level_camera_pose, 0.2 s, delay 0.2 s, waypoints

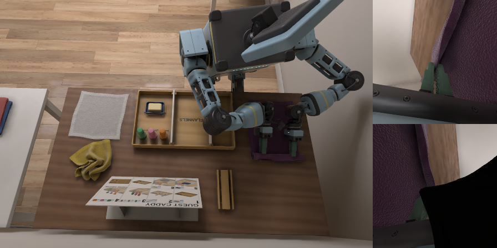R 392 1119 336, -2 45 -89, 0 -89 -45, 24. L 540 1122 320, 0 44 -90, 2 90 44, 6. Base. Camera 1157, 1 92 39, 100 -1 0
R598780334498545411500411455024 L635781330500544410502590544006 B500500500

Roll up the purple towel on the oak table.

R598776339498558418500418442024 L635780330500545411502589545007
